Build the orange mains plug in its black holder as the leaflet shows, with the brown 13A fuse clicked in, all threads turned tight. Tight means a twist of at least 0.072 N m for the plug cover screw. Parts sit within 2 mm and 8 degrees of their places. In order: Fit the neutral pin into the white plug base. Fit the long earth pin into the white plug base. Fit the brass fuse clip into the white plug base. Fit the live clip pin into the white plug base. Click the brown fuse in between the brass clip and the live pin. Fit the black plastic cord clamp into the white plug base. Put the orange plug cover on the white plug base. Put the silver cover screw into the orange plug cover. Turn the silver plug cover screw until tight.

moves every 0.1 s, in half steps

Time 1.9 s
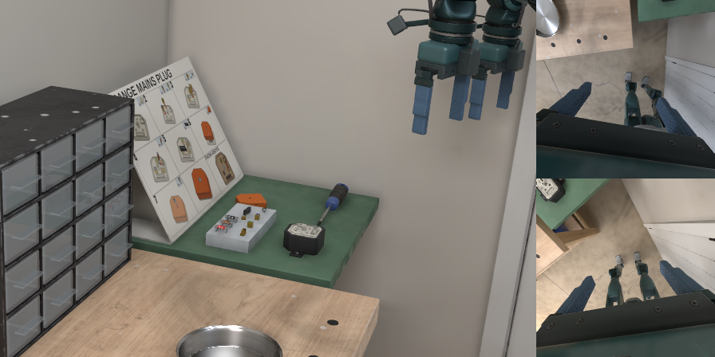C520 R608602652500600500562500579110e674517675 L571589584500600501561500579110e586525511

hold
B503502503
B509507512
B518513525
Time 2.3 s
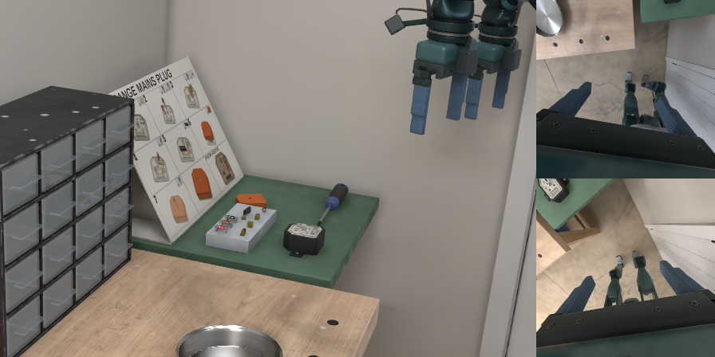C520 R604602650499600500560501580110e671517675 L568589582500600501559500581110e585525509

B528520538
B536526548
B541531556
B545535562
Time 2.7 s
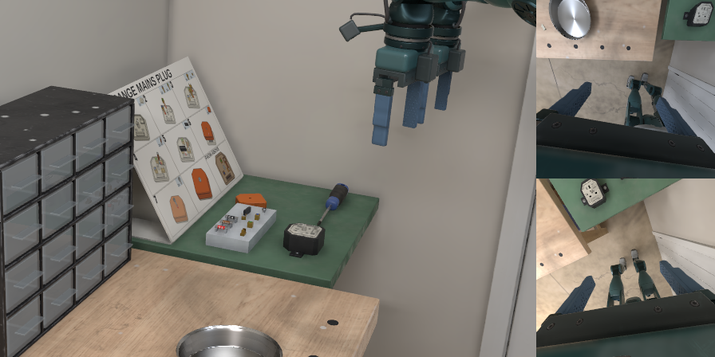C520 R574602637500600500547500588110e640517672 L549589564500600501546500589110e578525497

B548537566
B549538568
B548537567
B546536564
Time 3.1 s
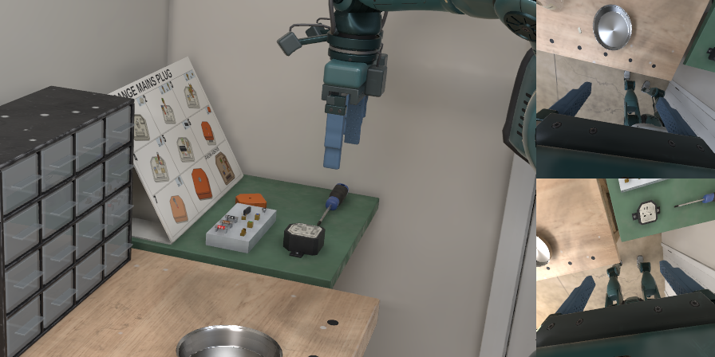C520 R538602613500600500529500596110e596517660 L528589536500600501527499596110e570525476

B541532557
B535527549
B529521539
B521515528
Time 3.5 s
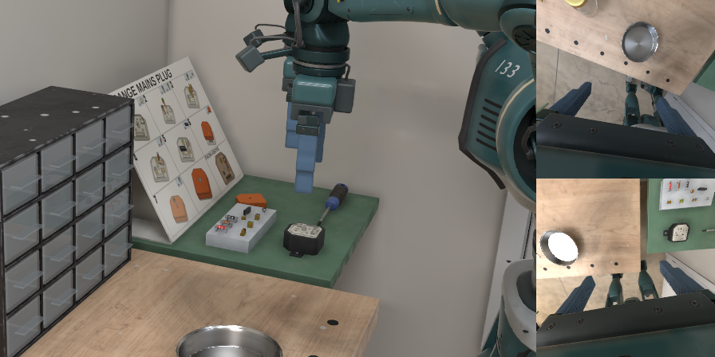C520 R516602592500600500515500599110e565517646 L517589515500600501514499599110e567525460

B512508516
hold
hold
hold
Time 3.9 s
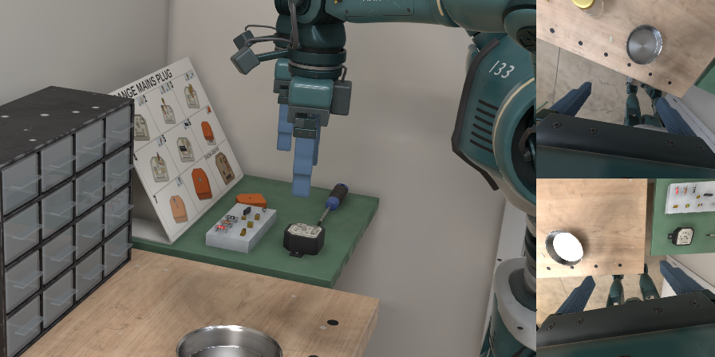C520 R515602590500600500513500599110e560517643 L517589513499600501512500599110e567525457

hold
hold
hold
hold
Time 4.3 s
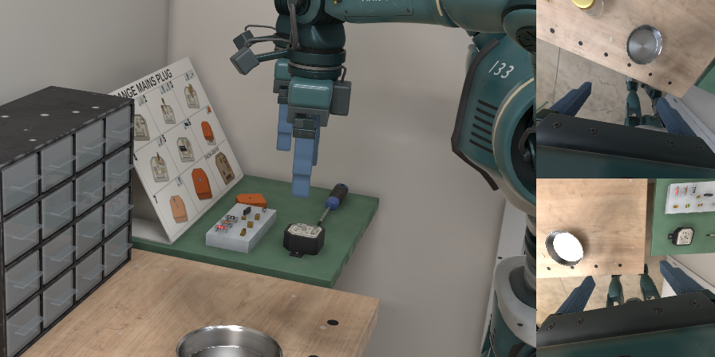C520 R514602590500600500513500599110e560517643 L517589512500600500512500599110e567525457

R502514520e498512522
R503528542500502500500e493526548
R505544562500504500500e491542574
R507552576500506500500e495558588
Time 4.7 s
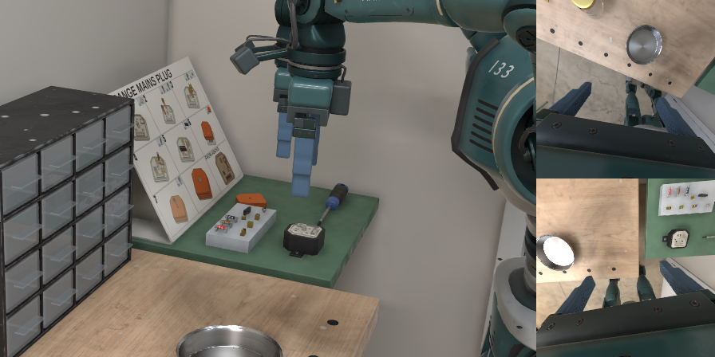C520 R515609600500600500515500599110e558523652 L516589512500600501512499599110e567524457

R507556582500506500500e501566592
R507558584500508500500e511568588
R507558584500508500500e517572584
R509558586502508500500e523574578
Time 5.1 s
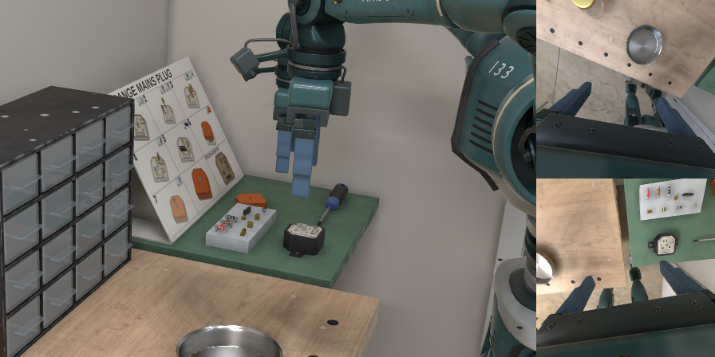C520 R517622618500600499521501598110e560538672 L517589512500600501512499599110e567525457

R507556584502508500500e531570572
R507558584500508500500e535562560
R507558584500508500500e541562557
R507556582502508500500e541558549
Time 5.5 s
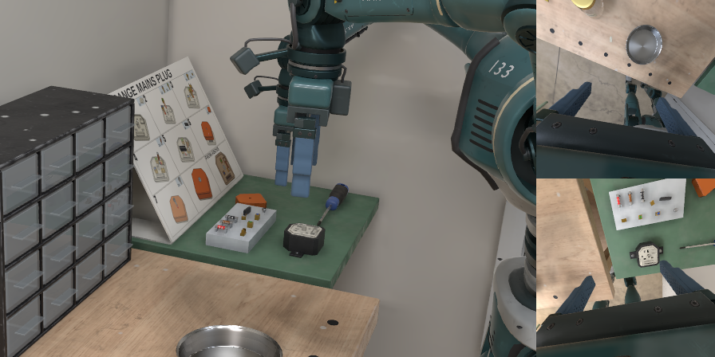C520 R518634636500600499526500596110e568552686 L517589512500600501512499599110e567525457

R507556582502506500500e543558543
R507554580500506500500
R507544564
R505530546
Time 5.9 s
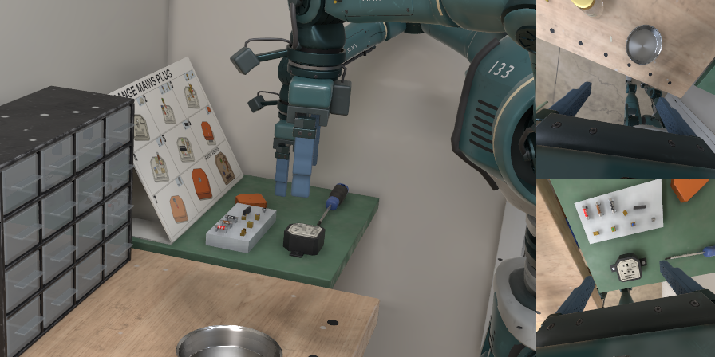C520 R520644652500600499530501596110e577562693 L517589513500600501512500599110e567525457

R502520524
R500510506
hold
hold
R500500500
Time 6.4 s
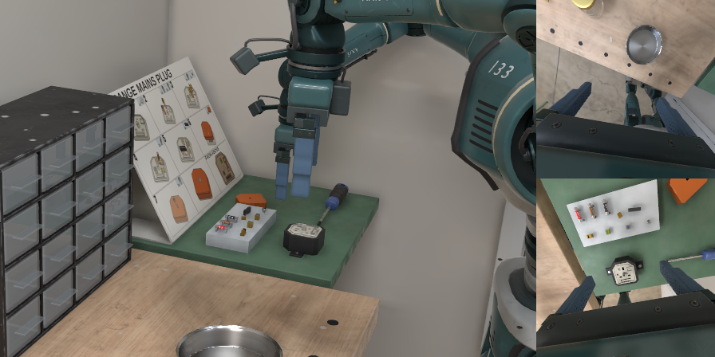C520 R520646653500600500530500596110e578563694 L517589512500600501512500599110e567525457

hold
R498500502500502500460
R494504504500502500460
R488510508500500500460
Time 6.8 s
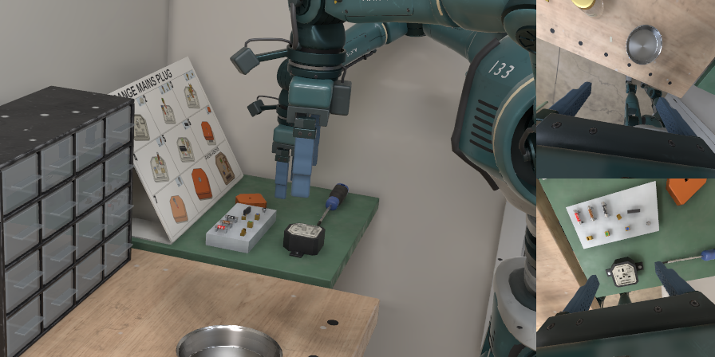C520 R519647654500600500530500595090e578563694 L517589512500600500512500599110e567525457

R482514512500500500460
R476518518500500500460
R470522522500500500460
R468528524500500500460
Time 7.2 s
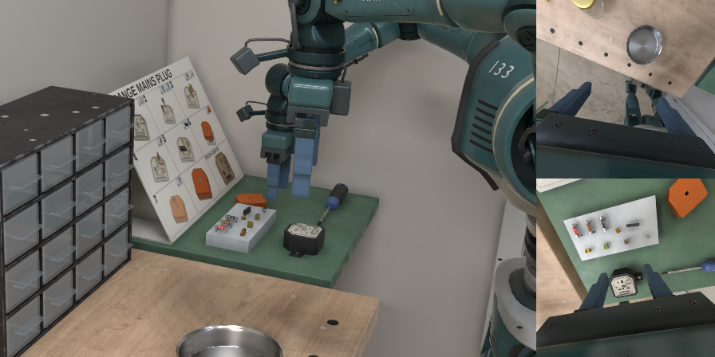C520 R514651658500600500530500595054e574565692 L517589512500600500512500599110e567525457

R468530524500500502460
R472532520
R478532516
R486530510
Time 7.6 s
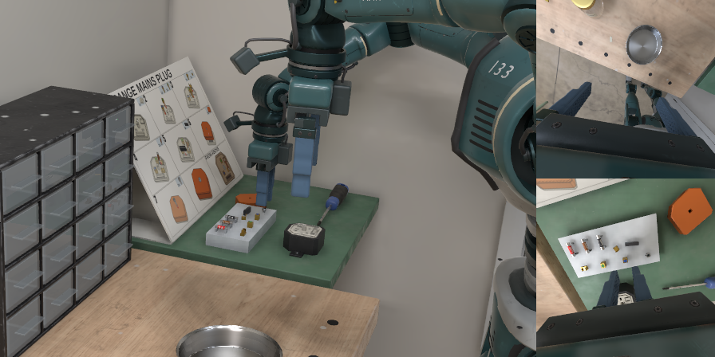C520 R508658662500600499530501595019e570568690 L517589512500600500512500599110e567525457

R492524506
R496518502
R498512500
R500506500
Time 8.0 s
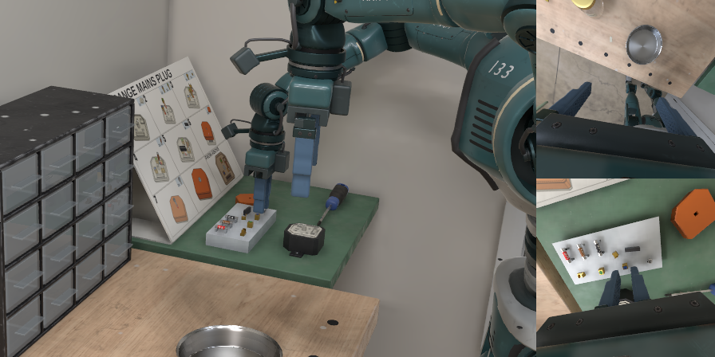C520 R507662662499600500530501595019e569570689 L517589512500600501512500599110e567525457

R502504500
hold
hold
hold
R500510500
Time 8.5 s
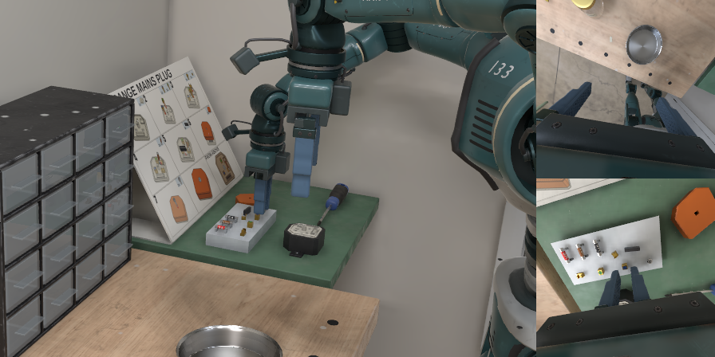C520 R508662662499600500530501595019e569571689 L517589512500600501512500599110e567525457

R500518500
R500518500500498500500
R500512502
R500506500
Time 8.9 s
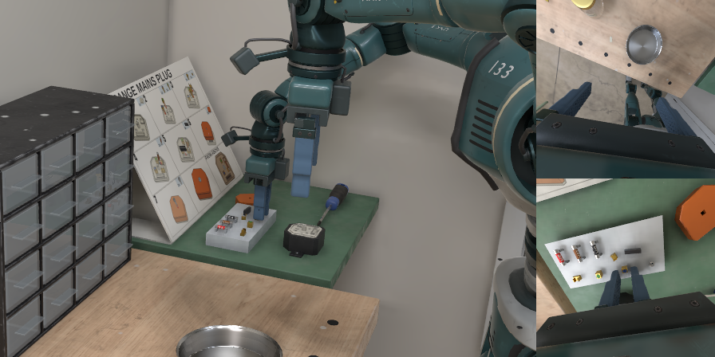C520 R508666663499600500530501596019e568572689 L516589512500600501512500599110e567525457

R500502500
hold
R500500500500500500481
hold
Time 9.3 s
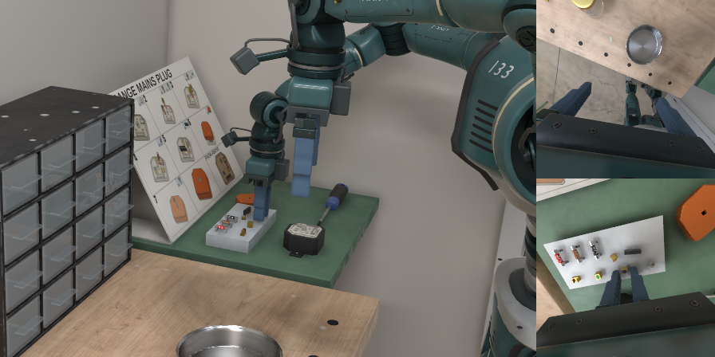C520 R508666662499600500530501596013e568572689 L517589512500600501512500599110e567525457

hold
hold
R500498500
R500490500
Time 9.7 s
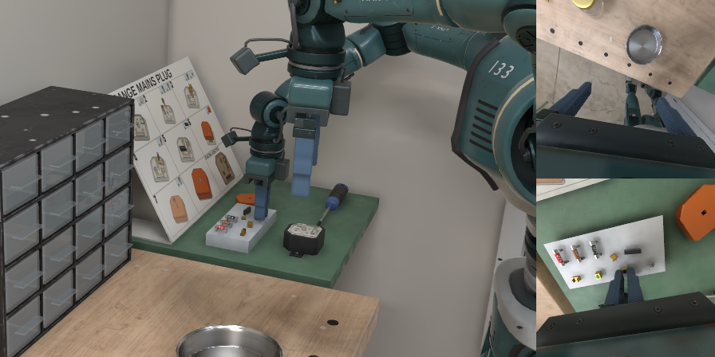C520 R508666662499600500530501596008e568572689 L517589512500600501512500599110e567525457

R500482500e500488500
R500472500e504482502
R502464498
R514454490
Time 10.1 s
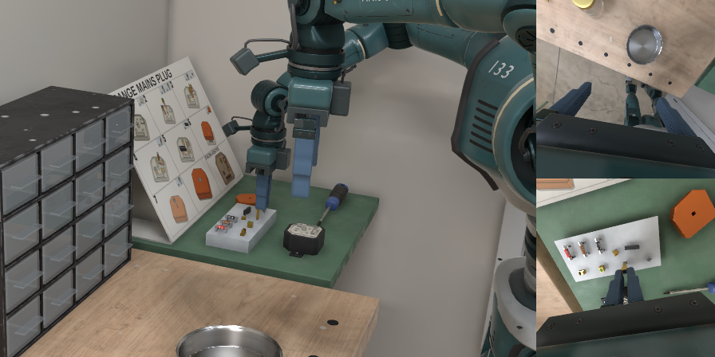C520 R508659662499600500530501596008e569569690 L516589512500600500512500599110e567525457

R530450476
R555466457
R573486441500502498500e530504516
R581498435
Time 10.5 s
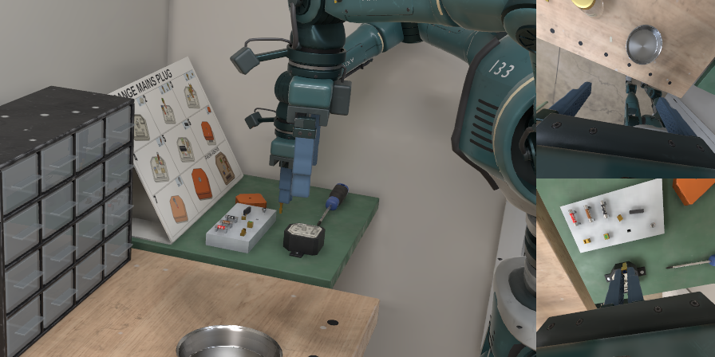C520 R521653652500600500530500595008e576567693 L517589512500600501512500599110e567524457

R575504439500502500500
R555516455
R532524474
R512520490
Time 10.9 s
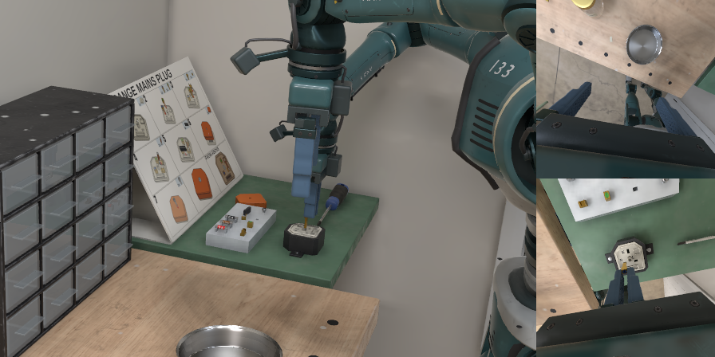C520 R531656644500600500531500595008e578568694 L517589512500600501512500599110e567524457

R502512496
hold
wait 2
R502502502
R502504502
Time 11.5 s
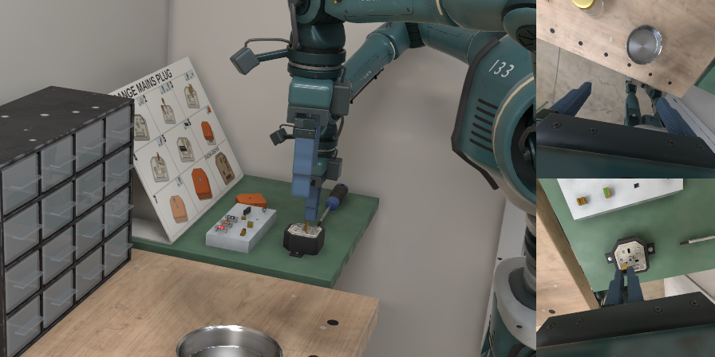C520 R531657644500600500531500595008e577569694 L516589512500600501512500599110e567524457

R502508502
R500510502
R500508500
hold
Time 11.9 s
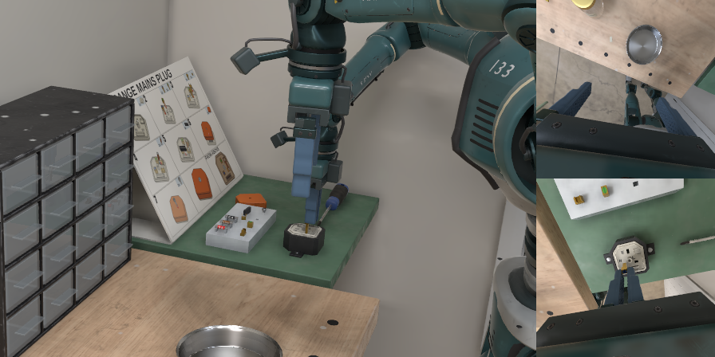C520 R531659644500600500531500595008e577570694 L517589512500600501512500599110e567524457

hold
hold
R500510500
R500518500
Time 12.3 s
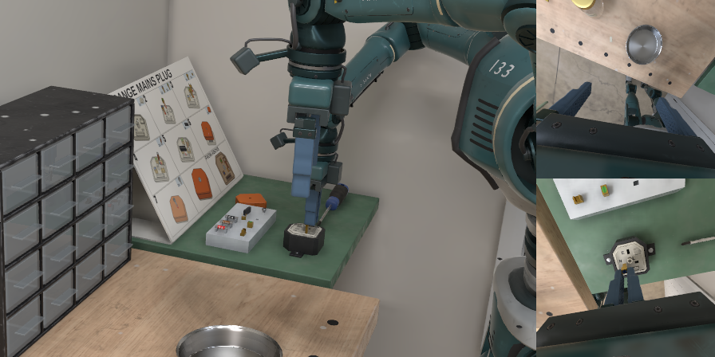C520 R531660644500600500531500595008e577570694 L517589512500600501512500599110e567524457

R500520500
R500518500500500500510
R500512500500500500506
hold
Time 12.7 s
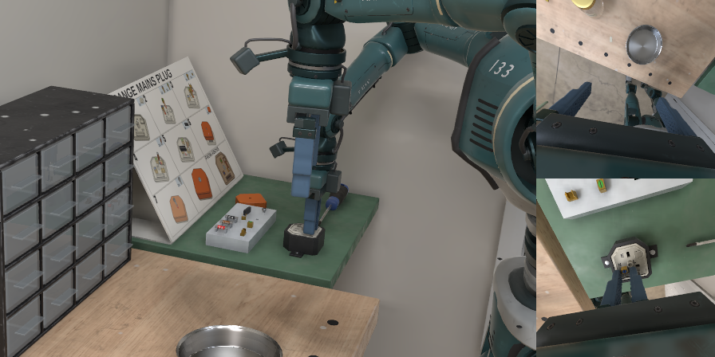C520 R531664644500600500531500595014e575572693 L517589512500600501512500599110e567524457

R500500500
R500498500
R500490500
R498482502
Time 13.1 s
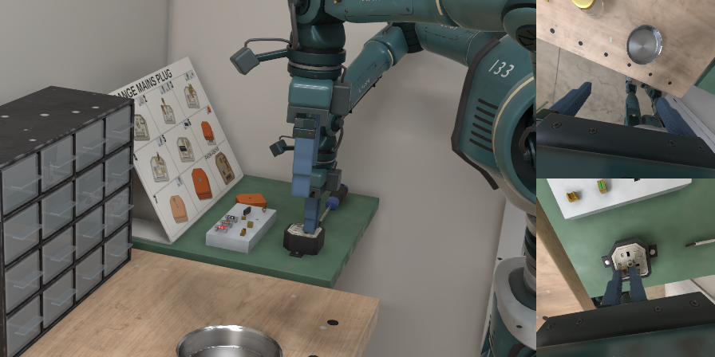C520 R531662644500600500531500595014e576571693 L516589512500600500512500599110e567524457

R482478506
R460478511500500500505
R434486519
R416498527e460494477
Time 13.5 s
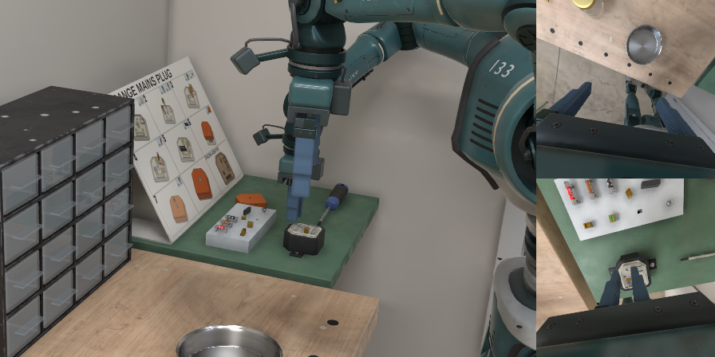C520 R521659647500600500531500595019e573570692 L517589512500600500512500599110e567524457

R410504529
R410506527
R430512521
R454516515
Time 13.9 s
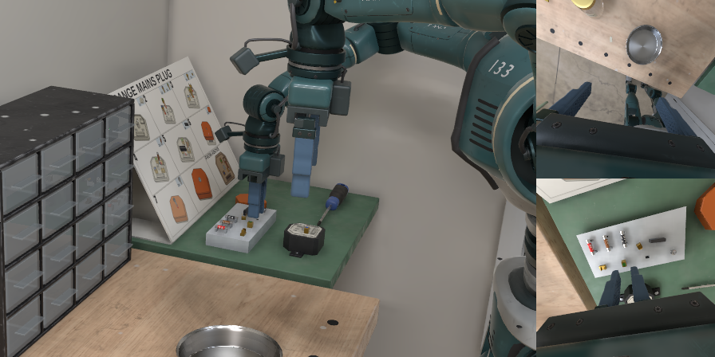C520 R504661652500600500531500595019e564571686 L516589512500600500512500599110e567524457

R476512508
R492508502
hold
hold
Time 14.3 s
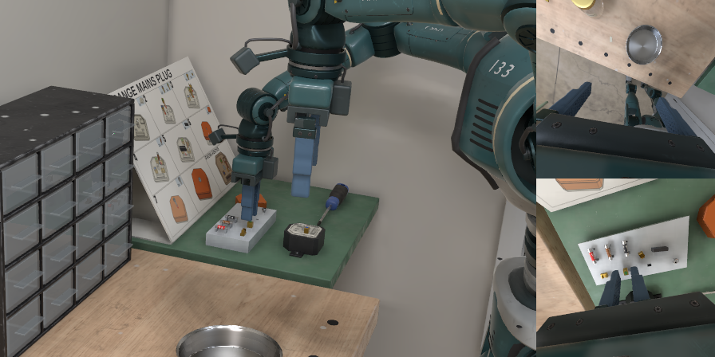C520 R502662653500600500531500595019e562573684 L517589512500600500512500599110e567524457

hold
R502512500500498500500
R504522500
R502520498
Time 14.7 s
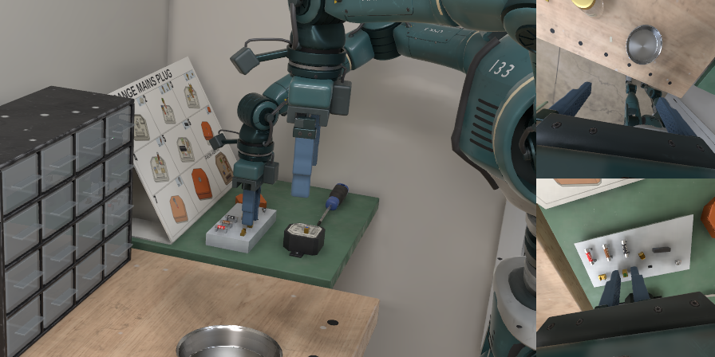C520 R502665653500600500530500595019e562574684 L517589512500600500512500599110e567524457

R500512498
hold
hold
R500500500500500500481
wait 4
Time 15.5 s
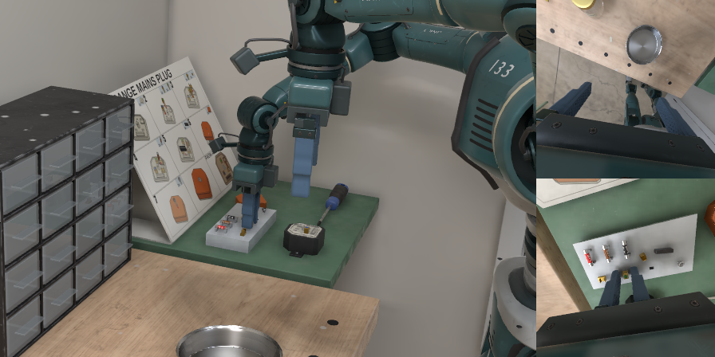C520 R502666653499600500530500595019e561575684 L517589512500600501512500599110e567524457

hold
hold
hold
R500498500
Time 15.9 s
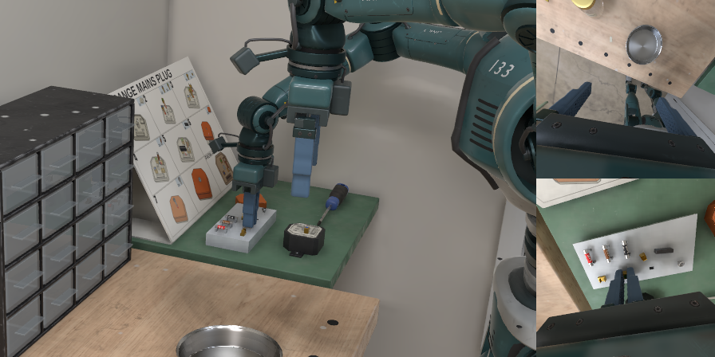C520 R502666652499600500530500595007e561575684 L517589512500600501512500599110e567524457

R500490500
R500480500
R500472500
R502464500
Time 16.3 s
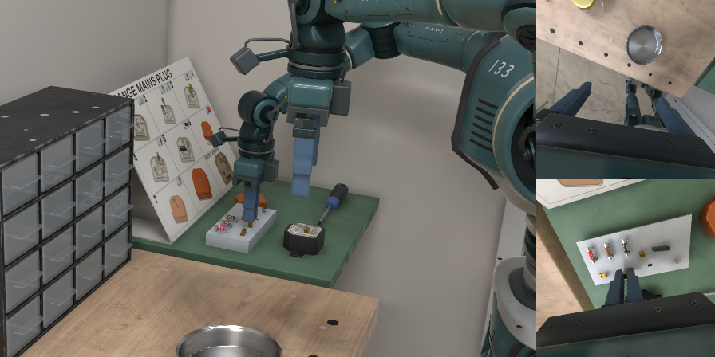C520 R502662652499600500530500595007e562573685 L517589512500600500512500599110e567524457

R512456498
R526452496e524470516
R550464491
R572482487
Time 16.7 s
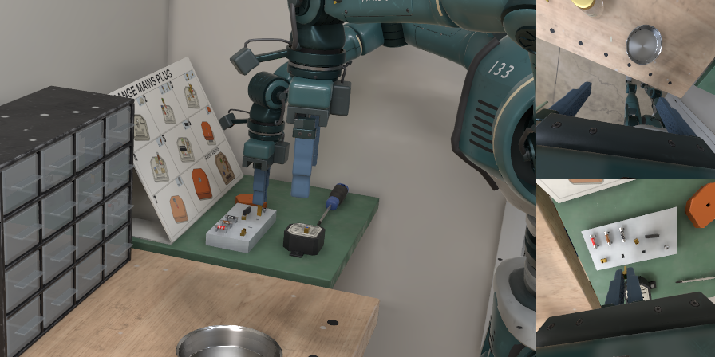C520 R508653651499600500530500595007e568568688 L516589512500600501512500599110e567525457

R580496487
R574506489
R552516491500502498500
R528522494
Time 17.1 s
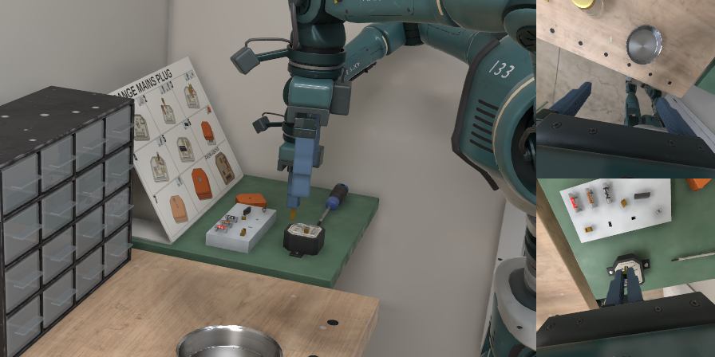C520 R523654649500600500531500595007e576568694 L517589512500600501512500599110e567525457

R510518498
R502510500
hold
hold
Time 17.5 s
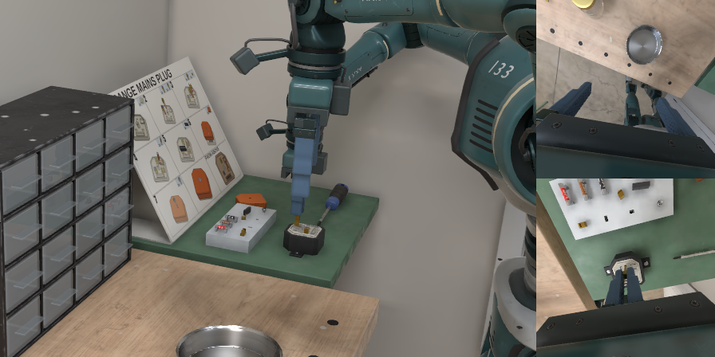C520 R524657649500600500531500595007e576569694 L517589512500600501512500599110e567525457

hold
R500504498
R500508498
R502512500
R502512500
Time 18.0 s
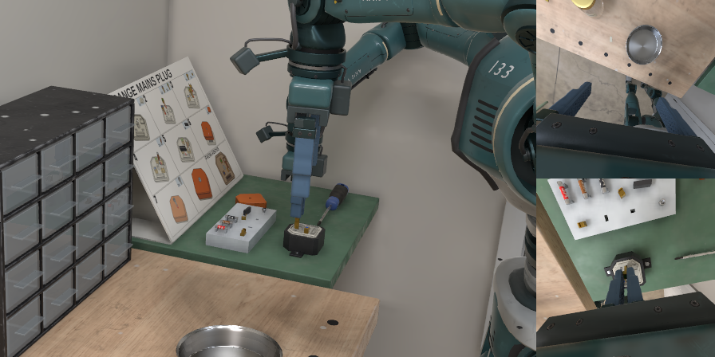C520 R525658649500600500531500595007e576570693 L517589512500600501512500599110e567525457

R500508500
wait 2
R500500500
hold
R500504500
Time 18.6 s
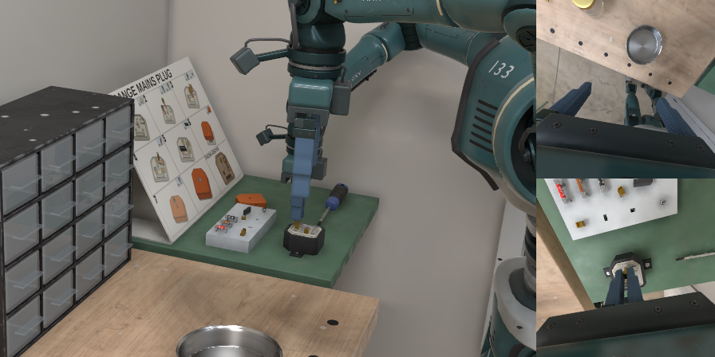C520 R525659649500600500531500595007e576570693 L517589512500600500512500599110e567525457

R500512500
R500518500
R500522500
R500520500500500500510e492498496
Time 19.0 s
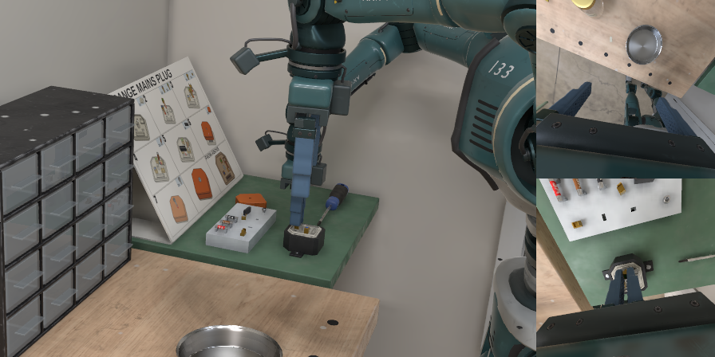C520 R525663649500600500531500595007e575572693 L517589512500600501512500599110e567525457

R500510500500500500506e496500498
hold
hold
R500498500
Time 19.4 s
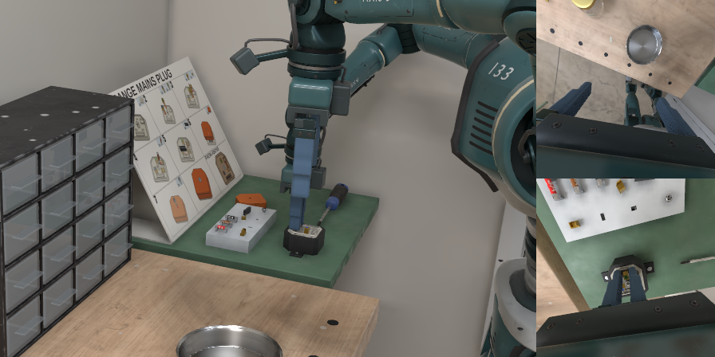C520 R525664649500600500531500595013e574572692 L516589512500600501512500599110e567525457

R500488500
R496478502500498502500
R482474510500494502500
R462478520500488500497
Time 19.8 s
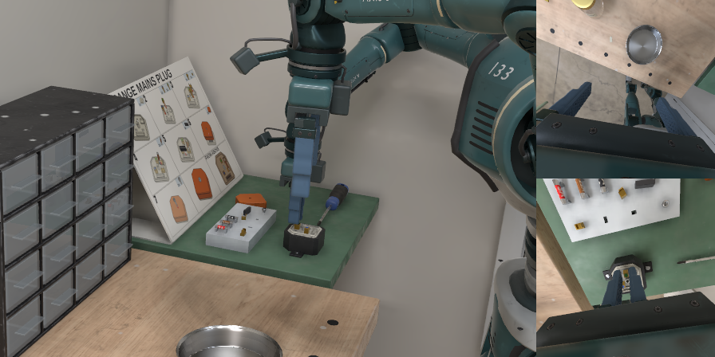C520 R523660650499600500529500596013e575570693 L517589512499600501512500599110e567525457

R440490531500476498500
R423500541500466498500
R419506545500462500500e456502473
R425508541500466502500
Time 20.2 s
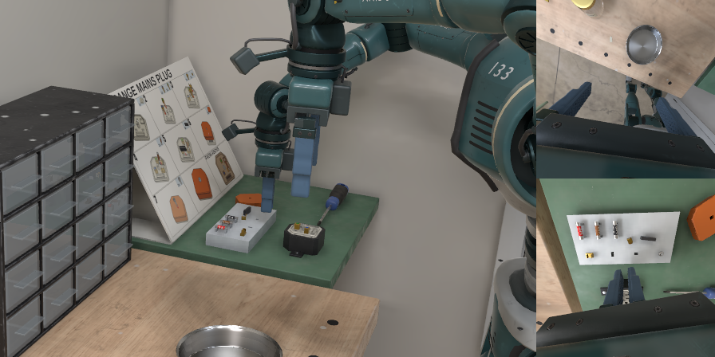C520 R508659658500600499507501600010e568570689 L516589512500600500512500599110e567525457

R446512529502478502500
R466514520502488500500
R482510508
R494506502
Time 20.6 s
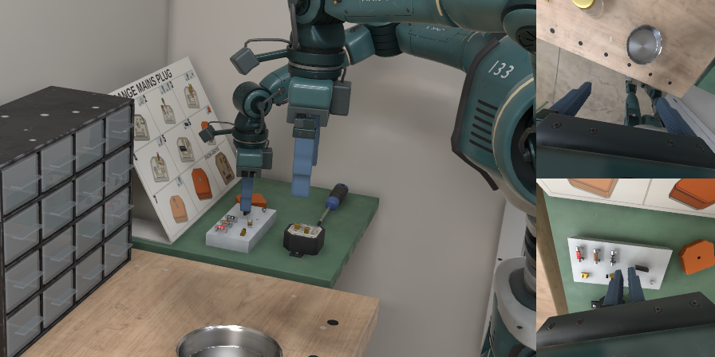C520 R499662662500600500496500600010e563573685 L516589512500600500512500599110e567525457

hold
hold
hold
R506496486500494500506
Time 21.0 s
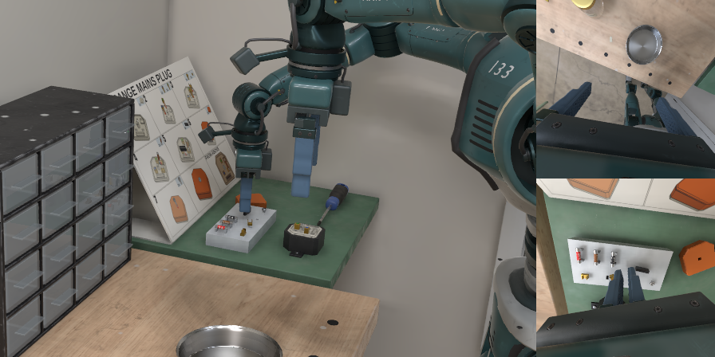C520 R499662662500600500496500600010e563573685 L516589512500600501512500599110e567525457

R510494472500490500500
R510496466500488500500
R510500470500490500500
R506504482500494500500
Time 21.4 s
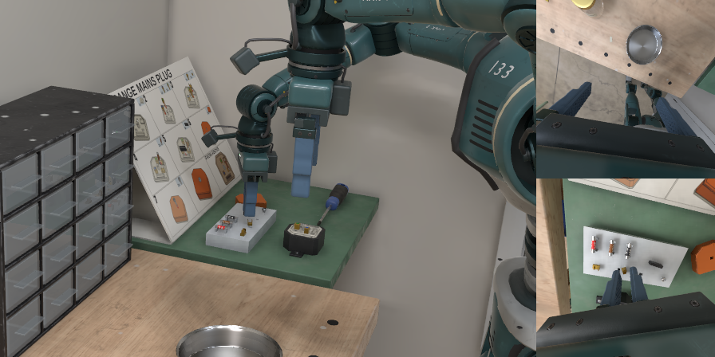C520 R502662655500600500488500599016e563572685 L517589512500600501512500599110e567525457

R502506494
R500506500
hold
R500500500
hold
R500502500
